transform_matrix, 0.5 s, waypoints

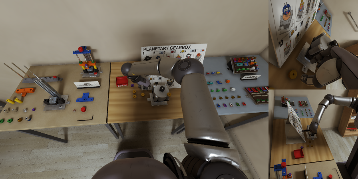R 510 -97 91, 0 0 -100, -17 -99 0, 21, tips 13 16 104, 12 62 105, 6 36 62, -8 34 55. Base. Camera 122 -5 669, 55 -4 -83, -7 -100 0
matrix: 0.985 -0.172 0.002 0.510 -0.172 -0.985 -0.001 -0.097 0.002 0.000 -1.000 0.091; gripper: 0.021; thumb: 0.013 0.016 0.104; index: 0.012 0.062 0.105; middle: 0.006 0.036 0.062; ring: -0.008 0.034 0.055
base: 0.000 0.000 0.000

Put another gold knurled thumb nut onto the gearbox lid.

matrix: 0.868 0.497 0.000 0.509 0.497 -0.868 0.000 -0.096 0.000 0.000 -1.000 0.050
